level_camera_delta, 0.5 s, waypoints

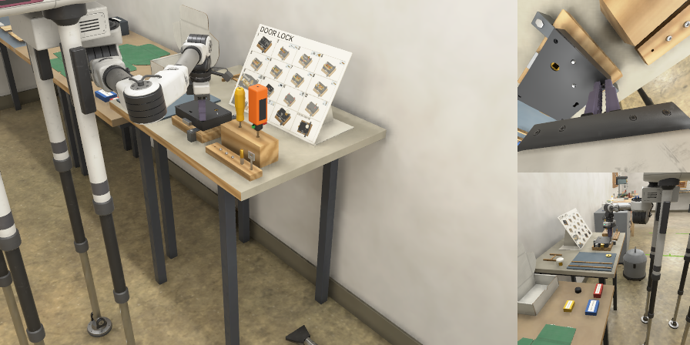R -180 733 1579, -1 100 0, 15 0 -99, 8. Base. Camera 1691, 0 51 86, 100 0 0

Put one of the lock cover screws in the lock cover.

R500500500500500500515 B500500500
